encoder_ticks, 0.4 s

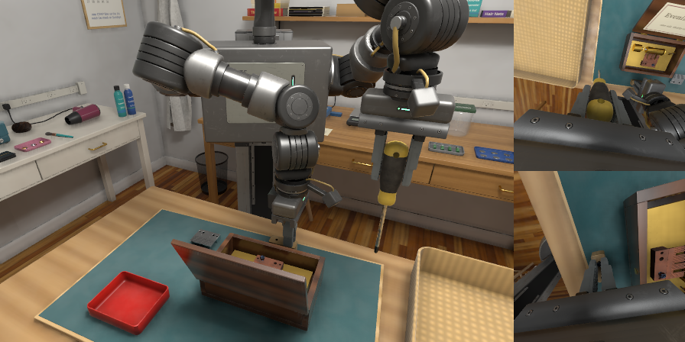R joints 107 -9 -111 90 -66 17 121, 468 52 42, 0 0 -100, 93 -36 0, 8. L joints 134 11 -131 80 -70 47 125, 578 189 260, 0 1 -100, -44 -90 -1, 33. Torso joints 681. Camera 1002 -7 488, -88 -2 -47, -1 100 -1
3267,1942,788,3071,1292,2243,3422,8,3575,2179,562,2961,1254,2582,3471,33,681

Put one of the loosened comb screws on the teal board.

3268,1942,788,3075,1292,2236,3426,20,3575,2179,562,2961,1253,2583,3471,0,681
